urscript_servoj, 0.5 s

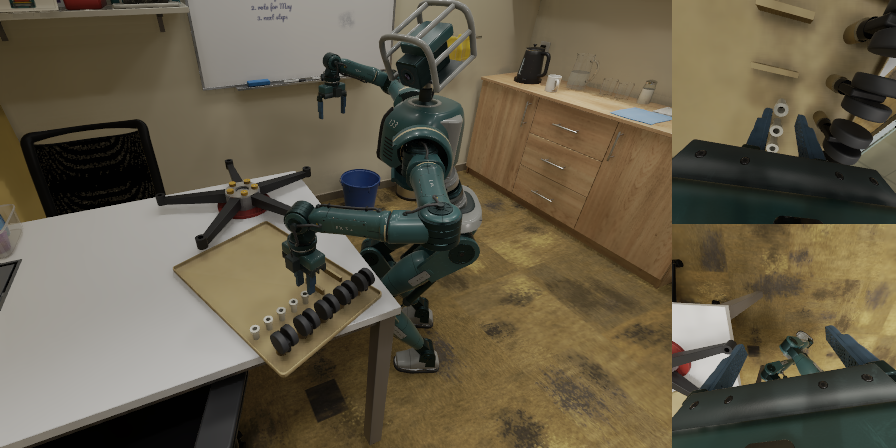R joints 111 80 -88 110 -79 110 -104, 368 -401 232, 1 0 -100, -70 -72 -1, 110. L joints 89 97 -93 108 89 -85 -117, 330 496 70, 0 -1 -100, -78 62 -1, 33. Torso joints 248. Base. Camera 168 1187 733, 10 -82 -56, -99 -11 -1
servoj([1.9411, 1.3967, -1.5279, 1.9111, -1.3714, 1.9240, -1.8196]) # right
rq_move(0) # right
servoj([1.5451, 1.6903, -1.6285, 1.8928, 1.5566, -1.4857, -2.0407]) # left
rq_move(179) # left
set_torso([0.248])
set_base([0.000, 0.000, 0.0000])

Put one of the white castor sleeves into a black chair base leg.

servoj([1.5202, 1.6865, -1.6341, 1.8815, 1.5495, -1.4540, -1.8366]) # left
